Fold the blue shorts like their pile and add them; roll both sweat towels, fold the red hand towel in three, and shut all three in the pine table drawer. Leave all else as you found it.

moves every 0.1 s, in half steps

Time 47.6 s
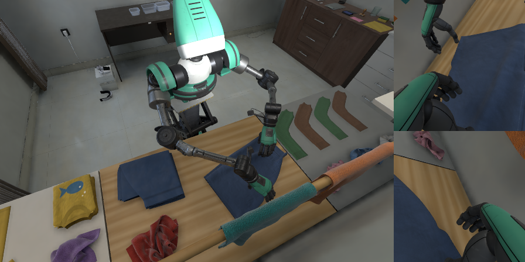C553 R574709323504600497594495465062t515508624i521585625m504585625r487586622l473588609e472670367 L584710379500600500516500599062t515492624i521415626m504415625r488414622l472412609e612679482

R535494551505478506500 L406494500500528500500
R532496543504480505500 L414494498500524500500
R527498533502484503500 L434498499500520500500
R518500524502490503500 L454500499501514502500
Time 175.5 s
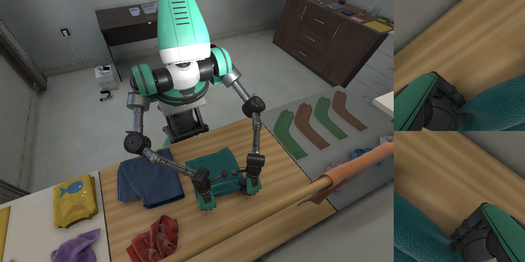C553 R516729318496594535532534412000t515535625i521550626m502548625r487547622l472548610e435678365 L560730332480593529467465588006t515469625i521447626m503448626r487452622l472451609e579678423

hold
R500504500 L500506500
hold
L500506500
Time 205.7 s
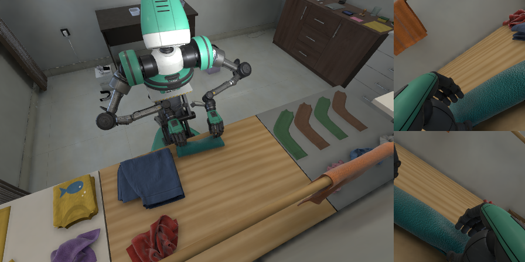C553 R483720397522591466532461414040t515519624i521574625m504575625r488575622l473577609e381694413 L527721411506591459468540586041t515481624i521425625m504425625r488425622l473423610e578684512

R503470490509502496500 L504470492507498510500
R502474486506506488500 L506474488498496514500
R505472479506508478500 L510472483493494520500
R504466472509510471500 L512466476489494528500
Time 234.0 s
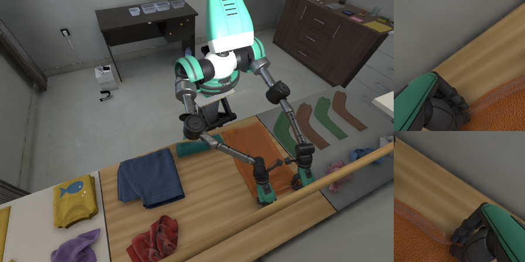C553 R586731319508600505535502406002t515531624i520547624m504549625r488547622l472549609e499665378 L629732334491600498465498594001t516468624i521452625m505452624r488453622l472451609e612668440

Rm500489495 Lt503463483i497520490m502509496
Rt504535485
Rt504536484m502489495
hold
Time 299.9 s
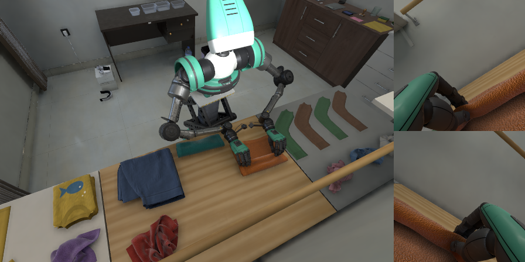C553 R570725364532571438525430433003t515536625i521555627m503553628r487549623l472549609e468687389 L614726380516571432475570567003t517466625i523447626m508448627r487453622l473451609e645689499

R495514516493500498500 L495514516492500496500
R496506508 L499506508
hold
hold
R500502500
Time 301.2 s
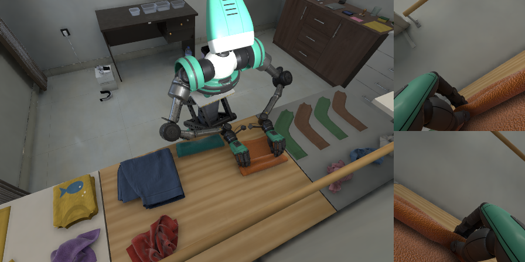C553 R571727364533570436524429434003t515536625i521555627m503553628r487549623l472549609e469689390 L614727379517569430476572565003t517466625i523447626m508448627r487453622l473451609e644691499

hold
R500500503t505537482l500501500 L500500503501500502500t503461481
R499500506504500502500t503524489i500487494m501494495r500506500l498506501e502494496 L498500507504500502500t501473489i497513494m496505496r500493501l498493501
R499498508510500503500t501500498i500507499m500514500r500516501l498518502 L496498508510500503500t499498498i499492500m496488499r499483501l497483502
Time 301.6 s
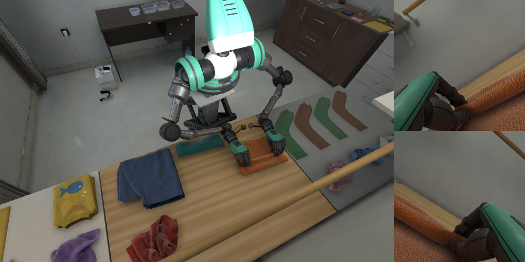C553 R570727365532571438525430433004t515536625i522556627m503555627r487552623l471552610e469688390 L614727380516571432475570567005t516466625i522446627m506447627r487449622l472448610e644690500

R496496508515500507500t500482500i500518500m501522498r500523500l499524501 L497496510515500507500t498517500i499480500m498480500r499476501l499476501
R496494511520500507500t499478500i499521499m501520498r500525499l502524499 L496494511520500507500t499520499i500477498m498477499r500477500l501477499
R494490512524500509500t500478500i499519498m501514498r501514498 L496490511524500509500t499521499i499480497m499483498r501486499
R497484510528500511500t500491500i500508499m500506499r501507499l502508498 L494486509528500511500t500508499i500491499m499492499r501492499l502492499
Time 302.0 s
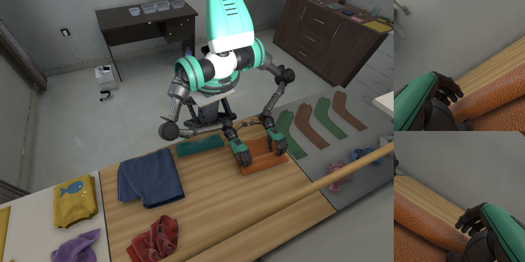C553 R569726367527582450528443423047t515515624i521578625m504577625r487577622l472578610e467686389 L613726383512582444471557577048t515485624i521422624m504423625r487424622l472422609e646687499

R499480506531500512500t500499500i500502500m500502500 L496478505531502512500t500501500i500498500r501497499
R502472496532500513500i500498500l500501500 L502472496533502511500i500502501
R504470485534500512500m500499500e506466481 L505470486534500512500m500501500e515456459
R508478477534500512500i500499500 L507478480535500514500t500499500
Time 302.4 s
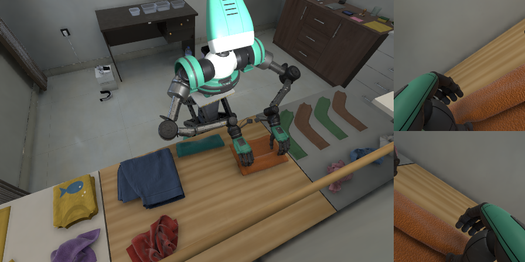C553 R570721366520594471532466412046t515516625i521577625m504578625r488578622l472580609e467681386 L613721382504593465467535588047t515484624i521423625m504422625r488422621l473420609e650679494

R509490476535500514500 L508490477535500514500
R509498476535500514500 L508496474535500514500
R509498476534500512500 L508498474534500512500
R508500474534500512500 L508498474534500512500
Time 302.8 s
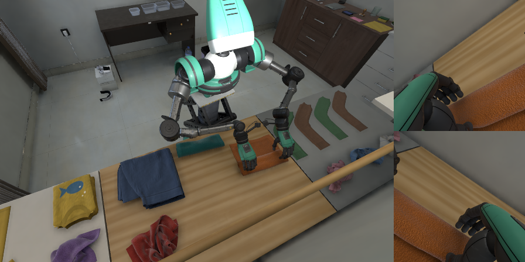C553 R571721362511599496534493406046t515516625i521577625m504577625r488578622l472580609e471677383 L615721378495599489465508593046t515484624i521423625m504423625r488422621l473420609e649674483

R510500473532500513500 L508500474534500512500
R510506473532500513500 L510504473534500512500
R510510473534500512500 L510512473534500512500
R510516473534500512500 L510516470532500513500
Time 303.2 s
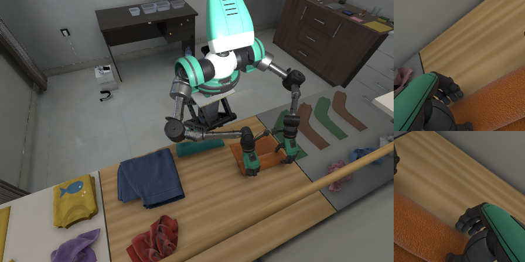C553 R573722357501598521534520408046t515516625i521577625m504577625r488578622l472580609e477676381 L617723373486598515466481592046t515484624i521423625m504423625r488422621l473420609e645671471

R510518473530500510500e538492492 L508518474531500512500
R505512484518500507500 L505512484520500507500
hold
R498498501500500500500
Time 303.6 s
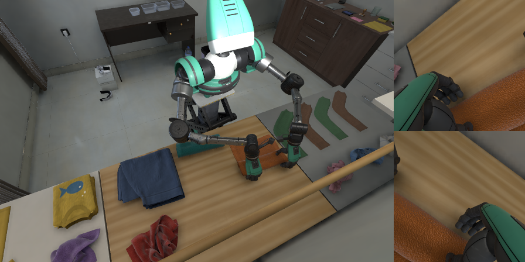C553 R574724355497595532533531411046t515516625i521577625m504577625r488578622l472580609e483674380 L618725370481594527467468589046t515484624i521423625m504423625r488422621l473420609e640671462

R500498503
hold
hold
hold
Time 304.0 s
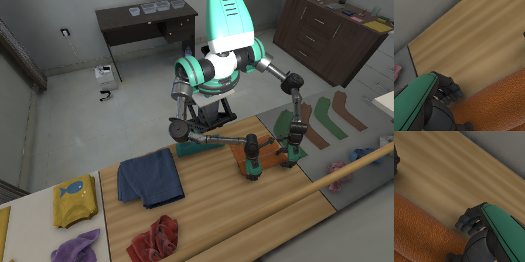C553 R574724355497595532533531411046t515516625i521577625m504577625r488578622l472580609e483675380 L618725370481595526467469589046t515484624i521423625m504423625r488422621l473420609e640671462

R500500500 L500500500
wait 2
R502510503503500500500 L501510502501500502500
R502518506504500502500 L501518502503500500500
R503522508504500502500 L502522503504500502500
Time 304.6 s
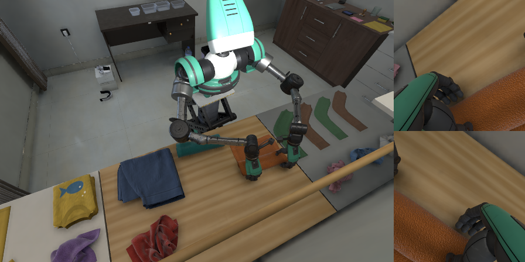C553 R574726356497594534533533411046t515516625i521577625m504577625r488578622l472580609e484675380 L618727371481594527467468589046t515484624i521423625m504423625r488422621l473420609e639671462

R502520506504500502500 L502520503504500502500
L501514502
hold
R500500500
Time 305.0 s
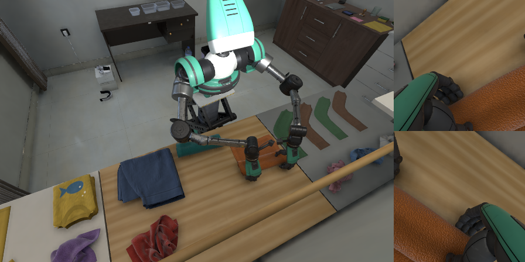C553 R574729356496593535533535412046t515516624i521577625m504577625r488578622l472580609e484676381 L618730371480594529467466588046t515484624i521423625m504423625r488422621l473420609e639672462

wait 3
L501498502t500499500
Rm500501500
hold
hold
Rt500505500i500495500m500496500r500495500l500496500 Lt500495500i500505500m500505500r500505500l500504500
hold
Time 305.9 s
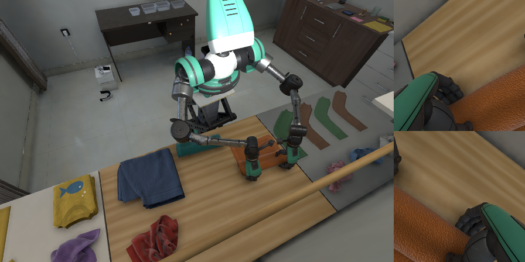C553 R574729356496593535533535412042t515518625i521575626m504576625r488576622l472578609e484676381 L618729371480594529467466588042t515482624i521425625m504425625r488424621l473422609e639672462

Rt500505500i500495500m500495500r500494500l500496500 Li500505500m500505500r500505500
Rt500505500i500495500m500495500r500494500l500496500 Lt500496500i500505500m500505500r500505500l500504500
R500500500t500505500i500495500r500494500l500496500 Lt500496500i500505500m500505500r500505500
Rt500505500i500495500m500495500r500494500l500496500 Lt500496500i500505500m500505500r500505500l500504500
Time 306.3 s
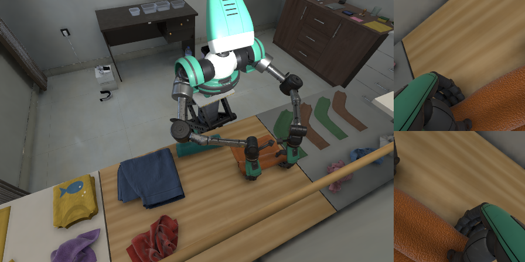C553 R574729356496593535533535412032t515522625i521569626m504570625r488568622l472573609e484676381 L618729371480594529467466588032t515479625i521432625m504431625r488431621l473427609e639672462

Rt500506500i500494500m500495500r500494500l500495500 Lt500495500i500505500m500505500r500505500l500504500
Rt500506500i500494500r500494500l500495500 Lt500495500i500505500m500505500r500505500l500504500
Rt500506499i500494500m500495500r500494500l500495500 Lt500494500i500505500m500505500r500505500l500505500
Rt500507499i500494499m500495500r500494500l500494500 Lt499494500i500506500m500505500r500505500l500505500
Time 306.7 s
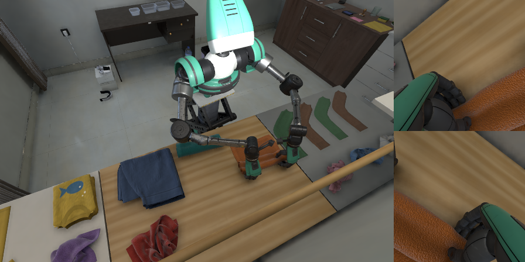C553 R574729356496593535533535412022t515526625i521563626m504564625r488561622l472567609e484676381 L618729371480594529467466588023t516475625i521437626m504437626r488437622l473432610e639672462

Rt500507499i500494499m500495500r500494499l500494500 Lt499493500i500506500m500505500r500505500l500505500
Ri500494500m500495500r500494499l501494500 Lt499493500i500506500m500506500r500505500l500506500
Rt500501500m500495500r500494500l501494500 Lt500492499i500507499m500506499r500505500l500506500
Ri500494500m500495500l500494500 Lt500491499i500507499m500506499r500505500l500506500
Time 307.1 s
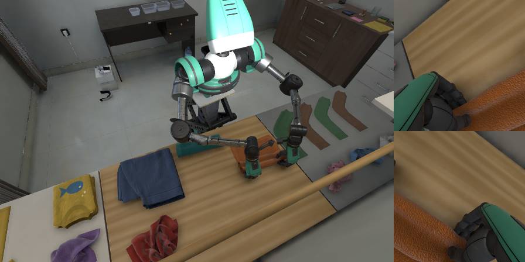C553 R574729356496593535533535412018t515526625i521559626m504559626r488554622l473559610e484676381 L618729371480594529467466588013t516471625i521443626m504442626r488442622l473439610e639672462

Ri500492499m500495500r500495500l500494500 Lt500496499i500507500m500506500r500505500l500506500
Ri500491499m500494500r500494500l500494500 Li500507500m500506500r500505500l500506500
Ri500491498m500494499r500494500l500494500 Lt499496499i500508498m500506499r500506500l500506500
Ri500491498m500494499l500494500 Li500508498m500507499r500506500l500506500
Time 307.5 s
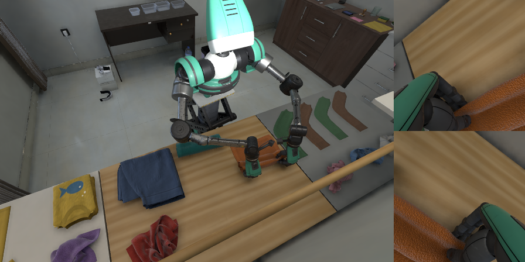C553 R574729356496593535533535412016t516523626i521553626m504554626r488548622l472552610e484676380 L618729371480594529467466588010t516473626i521448626m504447626r487448622l472446610e639672462

Ri500495499m500493499 Lt500488497m500503498r500506499l500506500
Lt501474492i498513495m501506497
Rt499511498i499496498m500498499 Lt503462484i497519491m501509494
Rt500525494i498489496m500495497 Lt504459482i497522490m501511494
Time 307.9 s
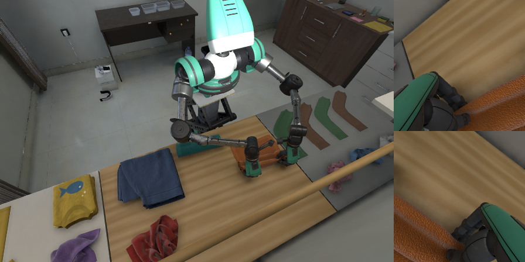C553 R574729356496593535533535412014t516522626i521551626m504551626r488547622l472549610e485676381 L618729371480594529467466588006t516469625i522449626m504448626r487451622l472451610e639672462

Rt502537488i498483493m501492495
Rt503542482i498480490m501490494
Lt504460482i497522490m502512495
R500502500m500491495 L501504502
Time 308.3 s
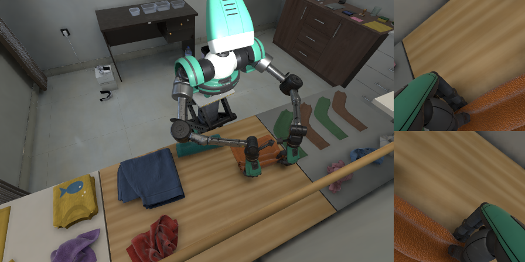C553 R574729356496593535533535412005t516529625i521550626m505549625r488547622l472549610e485676381 L618729371480594528467466588005t516469625i521449626m505449626r487451622l472451610e639672462

Rt503539483 Lm501512494
R500502500i498478489m501490495 L501504502i497522489
R500502500t503539483 L501506502
R500504500m501489495 Lt504459481i497523489e502494499
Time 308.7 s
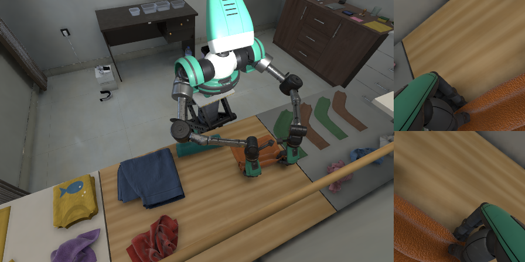C553 R574729356496593535533535412005t517530625i521551626m507550625r488547622l472549610e484676381 L618729371480594528467466588004t516469625i522449626m501450626r487452622l472451610e639672462

hold
hold
R500504500t503540483 L501506502
hold
R498504501t503540482m503489494 L501508502
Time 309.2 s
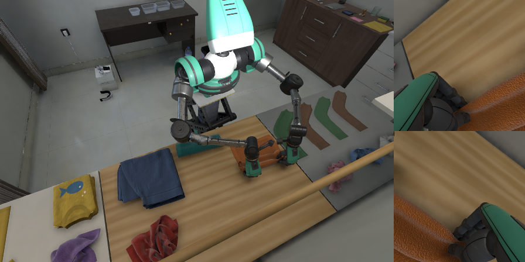C553 R575729356496593535533535412004t516531625i521551626m502549626r488547622l472549610e485677381 L618729371480594528467466588004t516469625i521449626m501450626r487452622l472451610e639671462

R498506501
hold
L502508503
R500506500
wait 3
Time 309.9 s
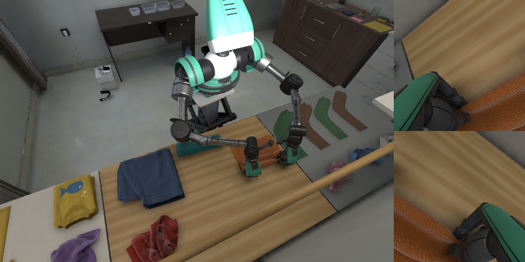C553 R574730356496593535533535412004t517531625i521551626m507549626r488547622l472549610e484677381 L618730371480594528467466588004t516469625i521449626m502450626r487452622l472451610e639671462

R500498503493502498500 L501500504496500498500
R498490507486500495500 L500492507488500494500
R496482511480500493500 L499484513478500491500
R493474515473500490500 L496476518473500490500
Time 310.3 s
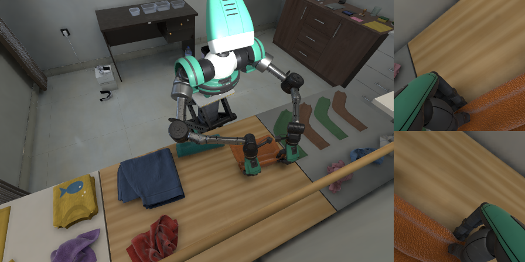C553 R574728357499596527533526409004t517531625i521551626m507549626r488547622l472549610e481676381 L618728372483596521466475591004t516468625i521449626m502450626r487452622l472451610e642672466

R494472519472500489500 L494472519470500490500
R493472520472500489500 L493474520470500490500
R493478520472500489500 L494480522472500489500
R492484523470500490500 L494484522472500489500
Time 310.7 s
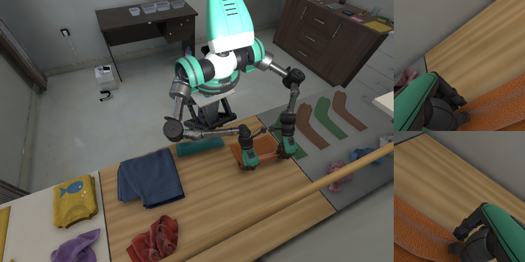C553 R573722360507600506534503406004t517531625i521552626m507549626r488548622l472549610e475676382 L617723375491600499465498594004t516468625i522448626m501450626r487452622l472451610e648672477

R492486526470500490500 L492484523470500490500m504512494
R490486527472500489500 L490486527471500491500
R490488530472500489500e482502506 L490488530473500490500
R488490531472500489500 L489492533472500489500
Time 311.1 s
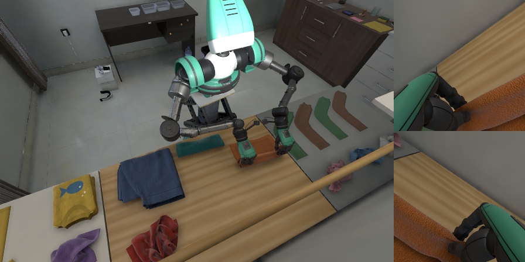C553 R571720365515598485534480408004t517532625i521552626m507550626r488548622l472549610e470678383 L615720380499598478466520592004t517467625i522447626m506449627r487452622l472451610e650674487

R488492531470500490500 L489496533470500490500e506510548
R489498533470500490500 L489500533470500490500
R488504534472500489500 L489504533472500489500
R488508534472500489500 L488508534472500489500
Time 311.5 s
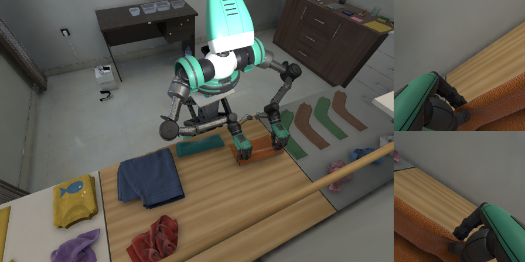C553 R569719371522591464531459415004t517532625i521552626m507550627r488548622l472549610e468681385 L613719386506591458468542585004t517466625i522447626m506448627r487452622l472451610e651677498

R486512535472500489500 L487512537470500490500
R487514537470500490500 L488516538470500490500
R487518539473500490500r500499499e507526512 L486518538472500489500
R487518539476500491500e508524511 L487520537474498489500
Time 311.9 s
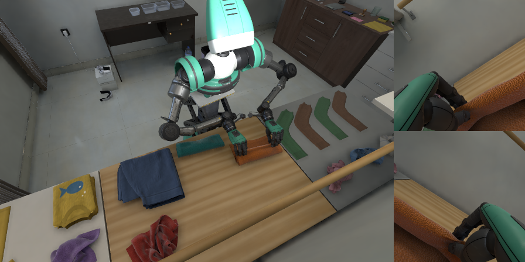C553 R567721378529579447528440425004t518532625i521553626m507550627r487548622l472549610e468687389 L611722393513579440472561575004t518466625i522447627m506448627r487452622l472451610e649682507

R486520535478500491500e508524514 L489520536478500491500
R488520531484500495500 L489520533484500495500
R492516526489500496500 L492518526489500496500
R493512518493500498500 L495512516492500496500
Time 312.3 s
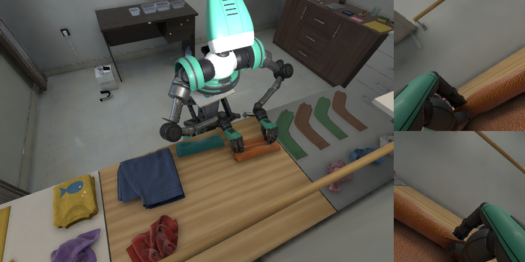C553 R565725385533571437525430434004t518533625i521553626m507550627r487548622l472549610e469691391 L608725400516571431475571566004t518466625i522446627m506448628r487452622l472451610e647685513

R497506510 L499506508
R500502503 L500502503
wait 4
R499498498
hold
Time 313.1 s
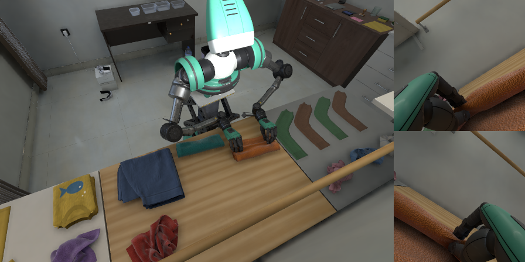C553 R564726386533570436525429434004t518533625i521553626m507550627r487548622l472549610e470692392 L608726401517569430476572565004t518466625i522446627m506448628r487452622l472451610e647686513

hold
Ri497475488
hold
R499500498
R501500494 L501500494e503498490
R502500489 L502500489
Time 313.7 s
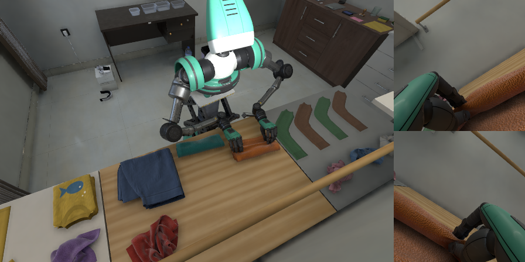C553 R564726385533570436525429434004t518533625i522553626m507551627r487548622l472549610e469692392 L608726400517569430476572565004t518466625i522446627m506448628r487452622l472451610e647686513

R502500486 L504500485
R502502486 L505500486
L501500492
hold
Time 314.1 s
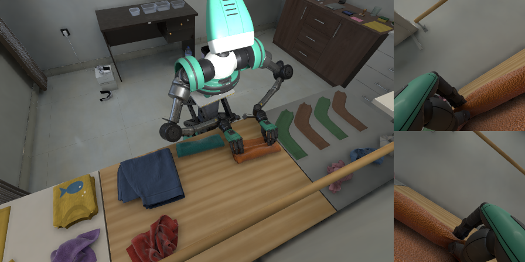C553 R565726383533570436525429434004t518533625i522553626m507551627r487548622l472549610e469691391 L609726398517569430476572565004t518466625i522446627m506448628r487452622l472451610e647686511

L500500500
hold
Rt502536484i496476489r500499500l500501500 Lt502463482i496525488
R498500501t500525491i498488495m497496496r499507501l498507501 L500500503503500500500t500475489i498514494m498505495r499493501l499494501
R498498504503500500500t498501499i499509500m497513500r499521502l497518502 L496500505504500502500t498500498i499493499m498487498r499483502l497479501
R496496508510500503500t497483500i500525500m498523500r499526500l500530500 L496498508508500504500t497518500i499477499m498480498r499473501l499471500
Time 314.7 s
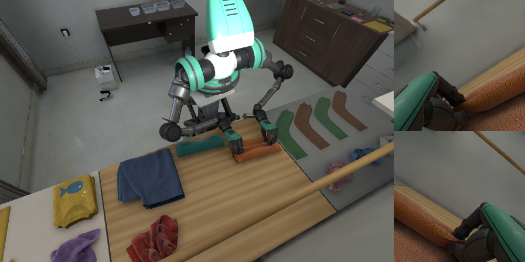C553 R565726383533570437525429434007t517532625i521554627m505554626r486555623l470556611e469691391 L608726398516570431476571566007t517465624i522443627m504444627r486446622l471445611e647686511

R496496511516502505500t497479500i499525499m499527500r500526500 L497496510515500507500t498523500i499478498m499476499r500475499
R497494512522500509500t498479499i499520497m499518498r501513498 L497492512522500506500t498522500i499479498m500482499r502485498
R497492512524500509500t500492499i499509498r501507498l502506498e497486492 L494490512526500508500t500509500i499492499m500491499r502493499l502493499
R497484510527500510500t501500500i500502500l501503499 L496486508528500511500t500501500i500498500m500498499r501497500
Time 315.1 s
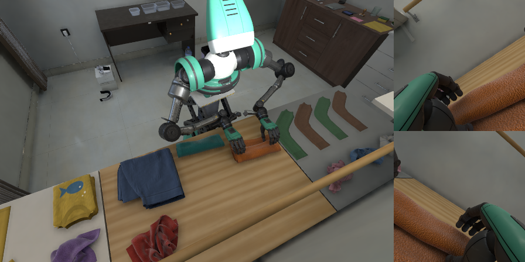C553 R564725386528580448528441424053t515512624i521579625m504579625r487579622l472580610e468690391 L607726401512580442472559576053t515488624i521419625m504420625r488422622l472421610e649682511

R498478504531500512500 L498480504531500512500m500501500
R501472494534500512500m500500501 L502472496533500511500
R507468485534500512500t500501500 L505466486534500512500
R509478481535500514500m500499500 L507476480535500514500
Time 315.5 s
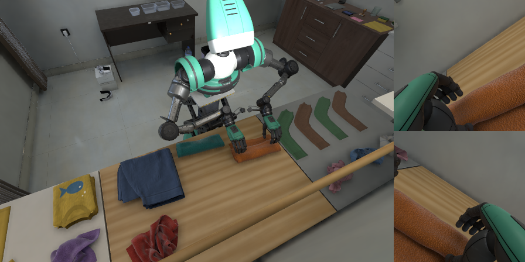C553 R564720386521593469532463413050t515514625i521579626m504580626r487580621l472582609e467685388 L608721401505592462468538587050t515486624i521420625m504421625r488420622l473418609e651677507

R508490477533500515500 L508490477535500514500
R507498475532500513500e505476486 L508498474535500514500e505482449
R509498476534500512500 L508500474534500512500e502482446
R509500476534500512500 L508498474534500512500
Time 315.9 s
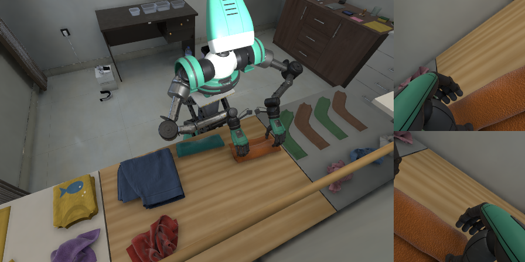C553 R565719382512599493534489407050t515514624i521579626m504579625r487580621l472582609e468680385 L609720396496599486465512593050t515486624i521421625m504421625r488420622l473418609e652673496

R509502476534500512500 L508502474535500514500
R508506474534500512500 L510506473534500512500
R508512474534500512500 L510512473534500512500
R508520474534500512500 L510518473532500513500
